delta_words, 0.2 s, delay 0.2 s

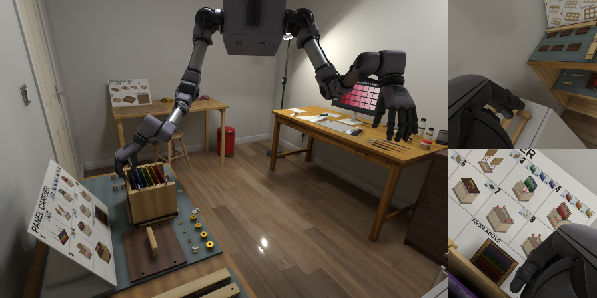R -375 492 863, -4 100 -9, -82 -8 -57, 4, tips 15 37 124, 21 57 126, 5 55 125, -12 43 56, -28 40 51. L 504 234 725, 0 100 0, 10 0 99, 96, tips 15 12 123, 26 -105 124, 5 -106 125, -16 -106 122, -40 -102 103. Base. Camera 669, 1 39 92, 100 -2 0

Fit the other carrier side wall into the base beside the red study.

R left 17 up 38 away 69 cw 1 tipleft 1 open 7t500497500i500503500m500505500r500498507l500499505 L right 0 B500500500
